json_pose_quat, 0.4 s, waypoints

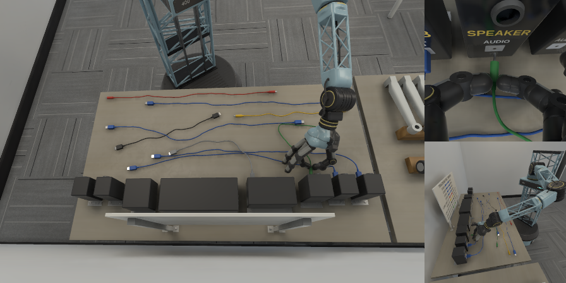R 938 22 44, 44 -50 -74, -65 -75 12, 4, tips 0 -16 159, 30 92 177, 0 11 161, -30 92 177. Base. Camera 992 -383 976, -36 14 -92, 53 85 -7
{"arm": {"position": [0.938, 0.022, 0.044], "rotation": [0.176, 0.883, -0.304, 0.312], "gripper": 0.004, "thumb": [0.000, -0.016, 0.159], "index": [0.030, 0.092, 0.177], "middle": [0.000, 0.011, 0.161], "ring": [-0.030, 0.092, 0.177]}, "base": [0.000, 0.000, 0.000]}

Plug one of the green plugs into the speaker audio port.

{"arm": {"position": [0.940, 0.021, 0.044], "rotation": [0.177, 0.882, -0.312, 0.305], "gripper": 0.000, "thumb": [0.000, -0.008, 0.154], "index": [0.030, 0.093, 0.177], "middle": [0.000, -0.001, 0.153], "ring": [-0.030, 0.093, 0.176]}, "base": [0.000, 0.000, -0.001]}
